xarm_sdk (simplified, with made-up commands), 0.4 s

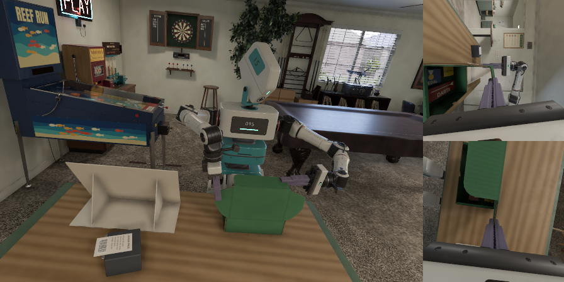R 613 -177 1004, 0 19 -98, 100 0 0, 2. L 565 82 1066, 15 -99 -2, 16 0 99, 2. Base. Camera 1369 -258 1548, -92 4 -38, 1 100 9
right.set_servo_cartesian([612.9, -176.8, 1003.8, 179.9, -11.0, 90.0])
right.set_gripper_position(14)
left.set_servo_cartesian([564.9, 82.1, 1066.0, 91.3, 9.0, 9.1])
left.set_gripper_position(12)
base.move(0.0, 0.0, 0.0)

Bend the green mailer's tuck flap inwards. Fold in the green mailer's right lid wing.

right.set_servo_cartesian([612.6, -177.1, 1003.7, 180.4, -11.0, 89.8])
right.set_gripper_position(0)
left.set_servo_cartesian([568.8, 81.6, 1036.5, 86.0, -27.4, 9.3])
left.set_gripper_position(2)
